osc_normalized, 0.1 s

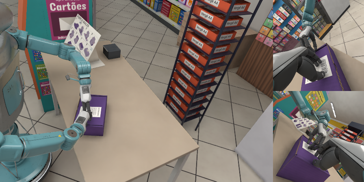R 544 -172 95, 18 50 -85, 28 80 53, 11, tips 15 36 123, 21 62 125, 4 62 125. L 529 -75 90, 2 -2 -100, -25 97 -2, 28, tips 13 -27 124, 22 -71 126, 4 -69 125. Base. Camera 632 -857 897, 16 75 -64, 99 -10 13

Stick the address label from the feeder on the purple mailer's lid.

[0.000, 0.000, 0.000, 0.000, 0.000, 0.000, 0.37, -0.001, -0.010, 0.004, 0.000, 0.000, 0.000, 0.000, 0.000, 0.000, -0.038, -0.013, -0.002, 0.000, 0.000, -0.057, 0.35, 0.000, 0.000, 0.000, -0.003, 0.011, -0.002, 0.000, 0.000, 0.000, 0.000, 0.000, 0.000]
